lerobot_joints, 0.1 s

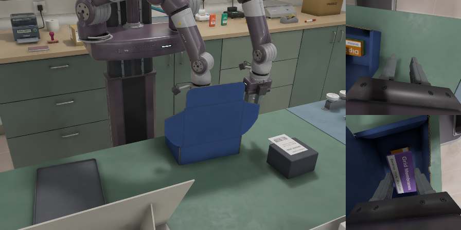R joints -37 56 22 74 -1 28 -46, 426 86 112, 1 -1 -100, -99 11 -1, 52. L joints 16 42 37 75 -6 35 -16, 428 310 136, -16 1 -99, 8 100 0, 34. Torso joints 826. Base. Camera 1343 -424 689, -81 36 -46, 40 92 1
{"right_j1.pos": -37.2, "right_j2.pos": 56.0, "right_j3.pos": 21.7, "right_j4.pos": 73.6, "right_j5.pos": -1.1, "right_j6.pos": 28.4, "right_j7.pos": -45.7, "right_grip.pos": 55, "left_j1.pos": 16.2, "left_j2.pos": 41.6, "left_j3.pos": 36.9, "left_j4.pos": 75.3, "left_j5.pos": -5.9, "left_j6.pos": 34.8, "left_j7.pos": -15.6, "left_grip.pos": 36, "t1.pos": 825.7, "forward.pos": 0.0, "left.pos": 0.0, "turn_left.pos": 0.0}

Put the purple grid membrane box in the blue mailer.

{"right_j1.pos": -38.0, "right_j2.pos": 57.1, "right_j3.pos": 20.9, "right_j4.pos": 72.0, "right_j5.pos": -0.4, "right_j6.pos": 29.3, "right_j7.pos": -46.9, "right_grip.pos": 54, "left_j1.pos": 16.1, "left_j2.pos": 41.6, "left_j3.pos": 36.9, "left_j4.pos": 75.3, "left_j5.pos": -5.8, "left_j6.pos": 34.8, "left_j7.pos": -15.6, "left_grip.pos": 36, "t1.pos": 825.7, "forward.pos": 0.0, "left.pos": 0.0, "turn_left.pos": 0.0}
